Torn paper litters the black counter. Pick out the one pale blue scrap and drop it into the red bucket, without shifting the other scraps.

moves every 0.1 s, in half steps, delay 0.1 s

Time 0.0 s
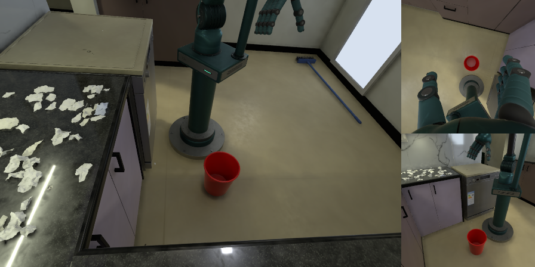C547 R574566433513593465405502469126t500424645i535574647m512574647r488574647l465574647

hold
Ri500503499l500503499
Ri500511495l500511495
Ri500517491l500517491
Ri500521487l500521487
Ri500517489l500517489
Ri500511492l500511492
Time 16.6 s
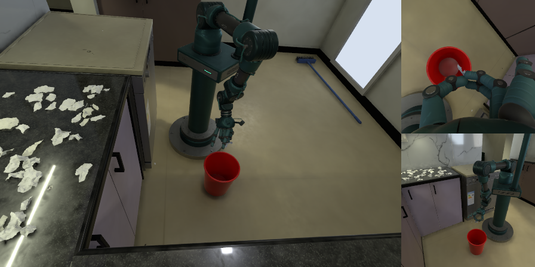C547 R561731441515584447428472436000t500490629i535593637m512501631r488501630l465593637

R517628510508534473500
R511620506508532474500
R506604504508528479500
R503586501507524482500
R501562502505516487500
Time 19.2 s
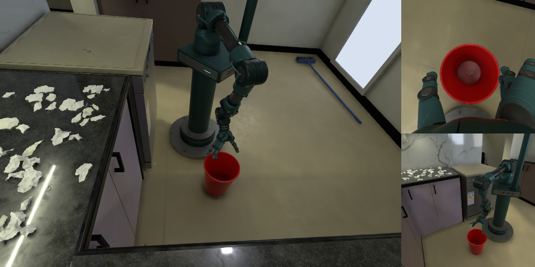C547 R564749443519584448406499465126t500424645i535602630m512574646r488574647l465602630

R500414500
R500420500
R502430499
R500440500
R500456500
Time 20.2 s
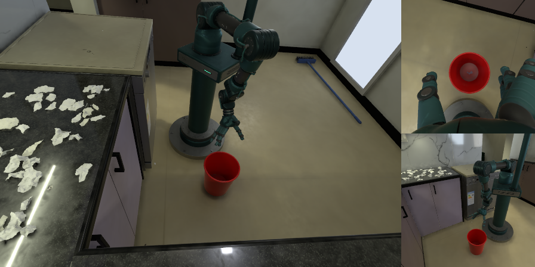C547 R564723444519584448406499465126t500424645i535602630m512574646r488574647l465602630

R483468492499500503500
R470440487499500507500
R459418481498500510500
R449398474497500512500
R441388469496500515500
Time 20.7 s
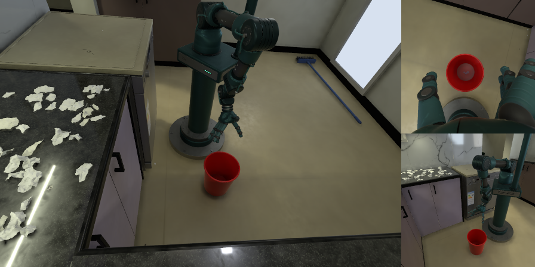C547 R558710440515584447407494465126t500424645i535602630m512574646r488574647l465602630

R440384468498500514500
R439382466498500514500
R440382468497500512500
R439382470497500512500
R436382474497500512500
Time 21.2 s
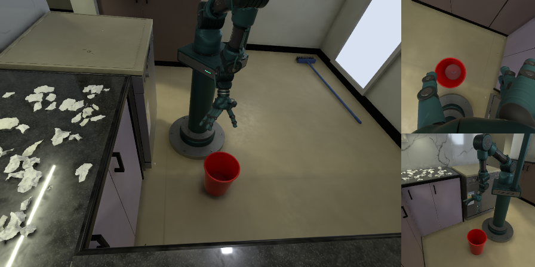C547 R541677432504583445408481465126t500424645i535602630m512574646r488574647l465602630

R436384478499500512500
R437382482499500512500
R435380483499500512500
R434382485500498511500
R431384487500498509500
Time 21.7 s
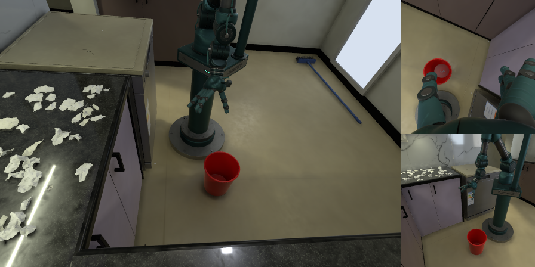C547 R526650428497582444410473465126t500424644i535602630m512574646r488574647l465602630

R428386486501498508500
R424390481501498508500
R414394475
R408404471502498505500
R400414466502498505500
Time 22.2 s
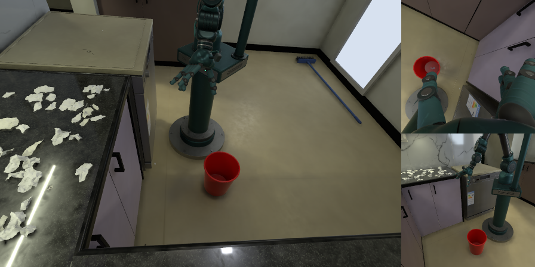C547 R506623423493583444413468463126t500424644i535602630m512574646r488574647l465602630

R393424462502498505500
R386440459502498505500
R380452457502498505500
R375468455502498504500
R374480453502496504500
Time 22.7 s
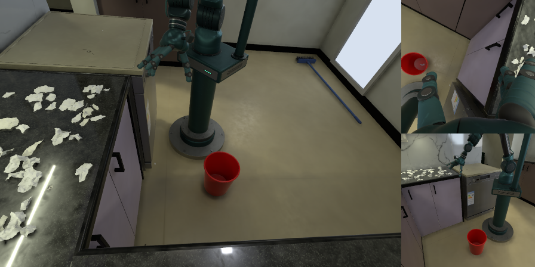C547 R478606413491584446415465460126t500424644i535602630m512574646r488574647l465602630

R372492454502496505500
R370502453
R370508455500498504500
R370512455500498504500
R375514455500498504500
